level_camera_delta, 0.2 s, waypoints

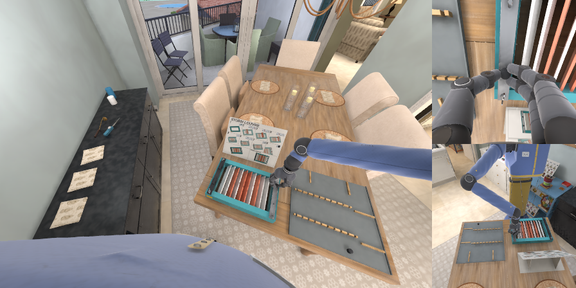R 390 881 416, 0 100 -1, -93 0 37, 10, tips 0 -17 176, 15 16 178, -15 15 178. Base. Camera 975, 0 76 65, 100 1 0

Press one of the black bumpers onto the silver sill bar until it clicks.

R499509500501500499490t500519491i500484493m500487494 B500500500
